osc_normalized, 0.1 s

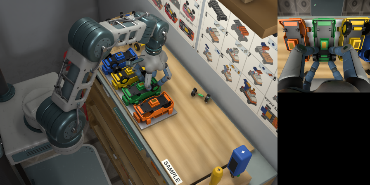R 474 -13 99, -2 0 -100, 65 76 -2, 50, tips 0 -35 157, 35 0 157, 0 34 157, -34 0 157. Base. Camera 51 -813 1135, 26 57 -78, 91 -42 0

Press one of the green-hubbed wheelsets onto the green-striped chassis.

[0.000, 0.000, 0.000, 0.000, 0.000, 0.000, 0.30, 0.000, 0.000, 0.000, 0.000, 0.000, 0.000, 0.000, 0.000, 0.000, 0.000, 0.000, 0.000, 0.000, 0.000, 0.000]
